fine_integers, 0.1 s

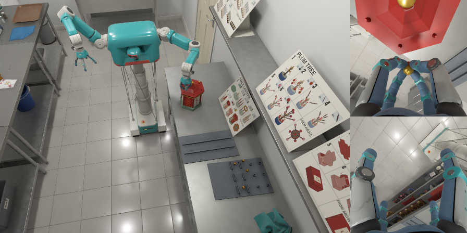R 291 -385 1284, 0 0 -100, 0 100 0, 126, tips 0 -73 123, 72 0 123, 0 72 123, -72 0 123. L 544 353 1132, 1 -1 -100, 7 100 -1, 9, tips 0 11 121, 12 0 120, 0 -12 121, -11 0 120. Base. Camera 1746 45 2451, -58 11 -81, 18 98 0
29086,-38504,128393,-8,31412,7,12610,0,-7256,12321,7240,0,12327,0,7237,12328,-7238,0,12328,54410,35282,113182,1161,31342,-82,945,0,1097,12057,1164,0,12042,0,-1187,12074,-1136,0,12045,0,0,0

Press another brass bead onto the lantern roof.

29258,-38495,128353,-8,31425,8,12610,0,-7253,12323,7235,0,12329,0,7235,12329,-7235,0,12329,54560,35282,113106,1164,31363,-83,0,0,-2206,8952,-3034,-50,6794,0,3093,6721,3065,-100,6945,-1377,-3,4
